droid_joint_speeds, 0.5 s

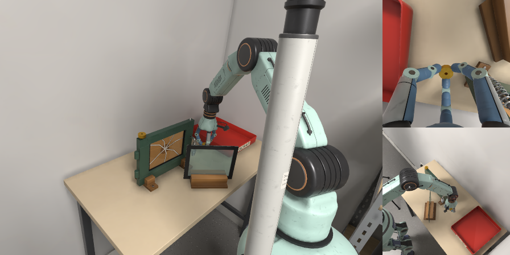R joints 8 42 89 2 42 -107, 534 -82 844, -1 0 -100, -12 99 1, 24, tips 0 -20 146, 18 10 147, -17 9 146. Torso joints 274. Base. Camera -271 521 1450, 75 -47 -46, -48 -87 11

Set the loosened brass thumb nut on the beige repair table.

[0.00, 0.23, -0.05, 0.01, -0.17, 0.36, 0.94, 0.000, -0.003, 0.001, 0.002, 0.002, 0.001, -0.003, 0.002, 0.001, 0.000, 0.000, 0.000, 0.000]
